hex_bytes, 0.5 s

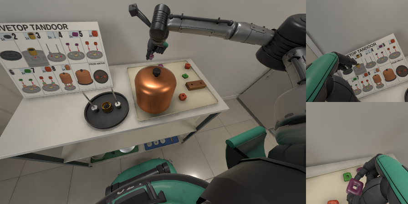R 3 288 499, -30 94 15, 44 0 90, 17, tips 15 24 124, 15 67 125, 7 44 63, -10 43 56, -22 42 52. L -366 78 131, 12 91 40, 32 35 -88, 96, tips 15 12 123, 21 -106 124, 4 -106 125, -13 -107 122, -28 -104 102. Base. Camera 443, 5 82 58, 100 -6 0

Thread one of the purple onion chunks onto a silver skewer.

93226D6DE94B7D7441FA180C82E7F58047D67F98007FF8098017F9813800800800800800800800800800000800800800800800800800800800800800800800800800800800800
